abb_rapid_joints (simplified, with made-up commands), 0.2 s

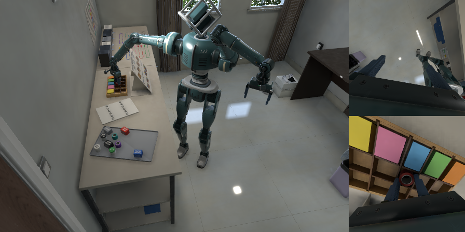R joints 33 90 -95 54 -42 45 -41, 167 -733 848, 0 0 -100, -28 -96 0, 38. L joints 140 -10 110 108 44 71 99, 313 475 1216, 0 0 -100, 0 -100 0, 110. Torso joints 500. Base. Camera 1387 541 1984, -64 -36 -68, -48 87 0
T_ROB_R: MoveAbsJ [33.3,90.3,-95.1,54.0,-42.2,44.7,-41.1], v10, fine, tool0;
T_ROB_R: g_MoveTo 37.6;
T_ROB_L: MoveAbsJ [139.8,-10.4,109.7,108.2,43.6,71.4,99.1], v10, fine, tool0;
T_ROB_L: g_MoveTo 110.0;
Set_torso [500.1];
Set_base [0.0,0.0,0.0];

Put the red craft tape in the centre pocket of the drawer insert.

T_ROB_R: MoveAbsJ [33.2,89.7,-95.1,53.3,-42.0,44.8,-41.2], v20, fine, tool0;
T_ROB_R: g_MoveTo 27.6;
T_ROB_L: MoveAbsJ [139.8,-10.5,109.7,108.3,43.6,71.5,99.2], v10, fine, tool0;
Set_base [0.1,0.1,0.0];
